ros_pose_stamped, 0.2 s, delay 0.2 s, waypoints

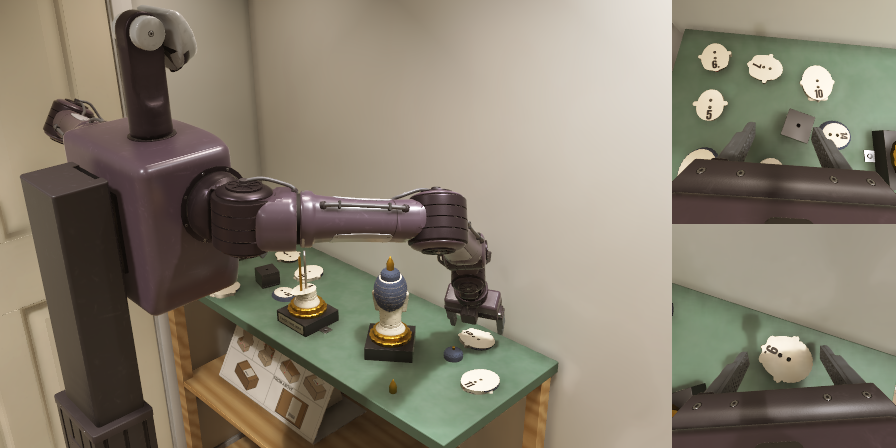R 655 -229 48, 45 21 -87, 42 -91 0, 94. L 469 352 100, 53 0 -85, 0 -100 1, 74. Base. Camera -513 -1117 948, 60 69 -41, 75 -66 -3
right_pose: {position: {x: 0.6547, y: -0.2293, z: 0.0479}, orientation: {x: -0.943, y: -0.207, z: -0.253, w: 0.057}}
right_gripper: {position: 0.0942}
left_pose: {position: {x: 0.4690, y: 0.3522, z: 0.1004}, orientation: {x: 0.962, y: 0.001, z: 0.274, w: 0.002}}
left_gripper: {position: 0.0745}
base: {forward: 0.0000, left: 0.0000, turn_left: 0.000}

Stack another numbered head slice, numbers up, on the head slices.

right_pose: {position: {x: 0.6546, y: -0.2296, z: 0.0480}, orientation: {x: -0.943, y: -0.207, z: -0.253, w: 0.057}}
left_pose: {position: {x: 0.5112, y: 0.4603, z: 0.0802}, orientation: {x: 0.964, y: 0.036, z: 0.264, w: -0.009}}
left_gripper: {position: 0.0775}
base: {forward: -0.0001, left: 0.0005, turn_left: 0.001}
